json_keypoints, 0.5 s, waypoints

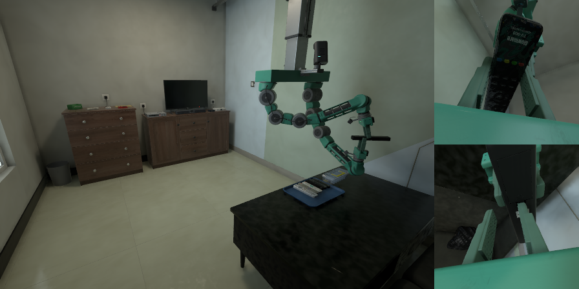R 495 212 927, 23 24 -94, -70 71 1, 35. L 466 217 919, 0 -1 100, 71 -71 -1, 43. Base. Camera 1189 -1225 1279, -86 41 -31, 43 90 0
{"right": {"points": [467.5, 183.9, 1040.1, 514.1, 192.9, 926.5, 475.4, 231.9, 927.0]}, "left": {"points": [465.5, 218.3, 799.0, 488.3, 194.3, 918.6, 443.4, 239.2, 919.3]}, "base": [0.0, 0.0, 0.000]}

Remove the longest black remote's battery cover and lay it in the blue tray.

{"right": {"points": [458.2, 175.7, 1028.4, 507.5, 185.9, 916.0, 468.1, 224.9, 915.9]}, "left": {"points": [468.7, 219.9, 804.5, 482.9, 205.7, 924.4, 454.8, 233.7, 924.5]}}
